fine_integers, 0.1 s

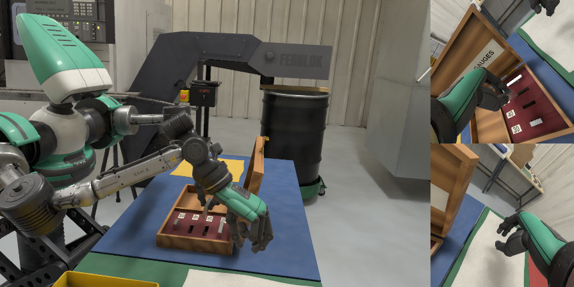R 730 -224 961, 5 1 -100, 100 9 5, 17, tips 15 31 124, 24 62 125, 6 63 125, -10 40 66, -22 39 59. L 586 -47 946, -11 8 -99, -98 -19 9, 4, tips 15 -35 124, 24 -53 126, 6 -55 125, -10 -42 56, -22 -42 51. Base. Camera 843 -850 1344, -28 92 -27, 95 31 5
72982,-22425,96057,21036,22954,571,1666,1482,3102,12404,2394,6224,12514,584,6313,12519,-1017,4021,6627,-2171,3950,5922,58633,-4677,94562,24072,-19952,-2183,407,1495,-3481,12410,2441,-5284,12606,590,-5492,12521,-1008,-4245,5592,-2202,-4203,5080,0,0,0

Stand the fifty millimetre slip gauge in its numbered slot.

72963,-22391,96074,21034,22957,576,1629,1471,3118,12401,2392,6230,12512,659,6278,12482,-1019,4023,6562,-2181,3963,5872,59166,-6469,93854,23999,-20041,-2178,0,1705,-5076,11860,2164,-4451,12296,611,-4883,12172,-1057,-4196,5656,-2164,-4205,5065,6,-6,-1
